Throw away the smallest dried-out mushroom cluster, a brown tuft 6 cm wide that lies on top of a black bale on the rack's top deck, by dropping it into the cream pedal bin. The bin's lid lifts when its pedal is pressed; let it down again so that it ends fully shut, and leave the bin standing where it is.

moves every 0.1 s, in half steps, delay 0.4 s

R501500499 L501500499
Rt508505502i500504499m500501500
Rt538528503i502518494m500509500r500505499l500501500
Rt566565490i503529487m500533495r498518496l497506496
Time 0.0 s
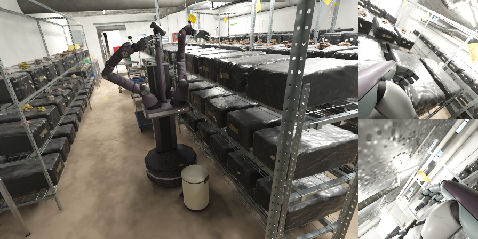C523 R453502650591494542537465414114t515476637i521609641m504609641r487610636l472611618e332565695 L545504715502534406400498497114t515524637i521391641m504391641r487390636l472389618e496564814

Rt560596465i505539476m500541490r497533489l494513491
Rt515606447i503525483m500545478r496537483l489521483
Rt481577457i502513490m500526483r497527484l490521481
Ri501508492m500511491r498513489l494510491
Rt485513494i501504496m500498501r499507493l498504496
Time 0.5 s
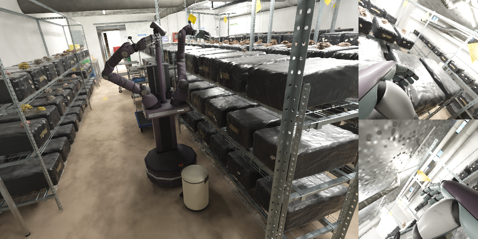C523 R453502650591495542537465414106t557505640i523628634m504624640r487618635l471611618e332566694 L545504715502534406400498497114t515524637i521391641m504391641r487390636l472389618e496564814

Rt493498506i502492507m500460523r500489509l499499501
Rt490487515i503482516m501394513r504427526l502466518
Rt482480518i503469522m502374458r508377491l512414508
Rt475480513m501416425r508394436l518403463
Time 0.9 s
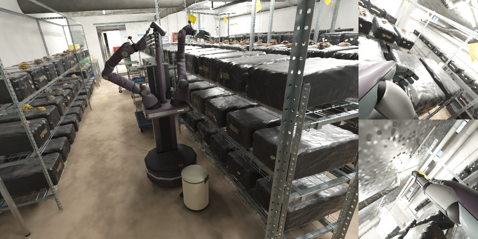C523 R453502650591494542537465414032t567614585i526657613m504667620r483657615l460632601e332566694 L545504715502534406400498497114t515524637i521391641m504391641r487390636l472389618e496564814

Rt480487508i501485508m501475439r505452424l514442437
Rt490493501i499490505l506486451
Rt498497500i499493503m500501494
Rt500498499l501501495 Lt500499500i500501500m500501500r500501500l500501500
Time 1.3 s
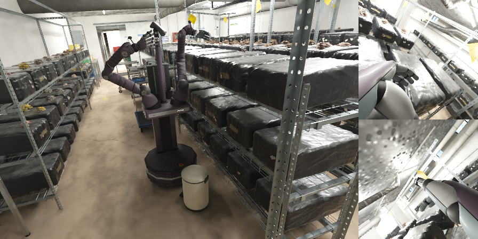C523 R453502650591495542537465414000t549600602i530632633m505538609r489551624l468565618e332566694 L545504715502534406400498497114t515524637i521391641m504391641r487390636l472389618e496564814

L511500503501496501500t500489502i500512500m500512500r500512500l501510503
L530502510506488503500t500488502l500511502
L552506522508476506500t500485501i500512500m500512500r500512500l500514501
L572508531511468509500t500493500i500505500m500505500r500505500l500505500
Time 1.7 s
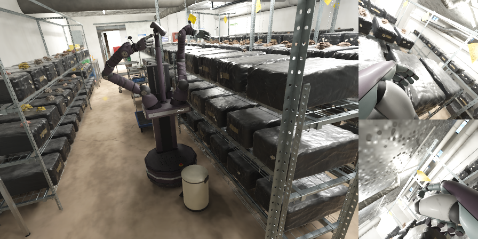C523 R453502650591494542537465414000t535590605i529618640m506531568r492530562l478530557e332566694 L545504715502534406400498497114t515524637i521391641m504391641r487390636l472389618e496564814

L586512540514462509500t500495500i500505500m500505500r500505500l500505500e472466474
L594512543515458510500t500498500i500505500m500505500r500505500e478462468
L597512546517458512500t500495501i500502500m500501500
L598512544517458512500t500485501i500507500m500503500
